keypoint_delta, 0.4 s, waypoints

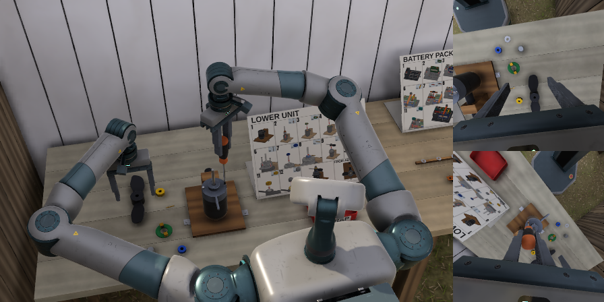R -47 1119 1152, 0 100 0, -65 0 -76, 29. L -327 1259 1100, 0 100 0, -98 0 -18, 99. Camera 2287, -2 70 71, 100 3 0

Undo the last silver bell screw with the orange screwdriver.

R498504500472500482529500516 L500500500
